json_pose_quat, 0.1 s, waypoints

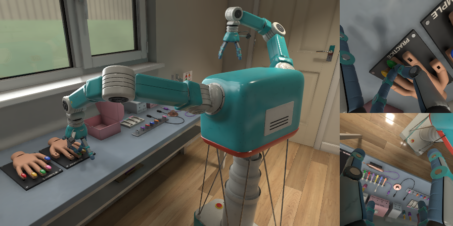R 328 -187 373, 0 0 -100, 0 100 0, 126, tips 0 -73 123, 72 0 123, 0 72 123, -72 0 123. L 351 664 52, 13 5 -99, -34 94 0, 0, tips 0 5 123, 96 0 109, 0 -7 124, -96 0 109. Base. Camera -557 834 560, 76 -53 -37, -57 -82 0
{"right": {"position": [0.328, -0.187, 0.373], "rotation": [0.002, 0.001, 1.000, 0.001], "gripper": 0.126, "thumb": [0.000, -0.073, 0.123], "index": [0.072, 0.000, 0.123], "middle": [0.000, 0.072, 0.123], "ring": [-0.072, 0.000, 0.123]}, "left": {"position": [0.351, 0.664, 0.052], "rotation": [0.071, -0.170, 0.983, 0.013], "gripper": 0.000, "thumb": [0.000, 0.005, 0.123], "index": [0.096, 0.000, 0.109], "middle": [0.000, -0.007, 0.124], "ring": [-0.096, 0.000, 0.109]}, "base": [0.000, 0.000, 0.000]}

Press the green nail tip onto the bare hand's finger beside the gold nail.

{"right": {"position": [0.329, -0.186, 0.373], "rotation": [0.000, 0.000, 1.000, 0.000]}, "left": {"position": [0.350, 0.665, 0.037], "rotation": [0.069, -0.169, 0.983, 0.013], "thumb": [0.000, 0.002, 0.120], "index": [0.094, 0.000, 0.111], "middle": [0.000, 0.002, 0.119], "ring": [-0.093, 0.000, 0.111]}, "base": [0.000, 0.000, -0.001]}
